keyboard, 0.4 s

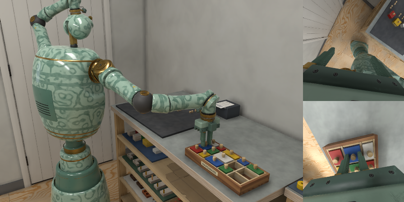R 246 617 1117, 0 100 -2, 86 1 51, 26. L -459 195 1775, 6 100 7, 78 0 -63, 110. Base. Camera 680, 0 34 94, 100 1 0

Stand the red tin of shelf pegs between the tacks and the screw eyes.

R> a2 r34 w25 z3
